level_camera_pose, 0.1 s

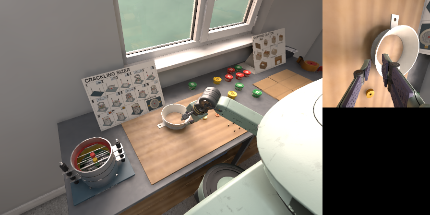R 140 644 585, -22 91 35, -50 -42 76, 25. Base. Camera 736, 0 69 73, 100 0 0
R535661396478591535450458576025 B500500500

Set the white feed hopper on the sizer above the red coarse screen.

R533667398478591535450459576024
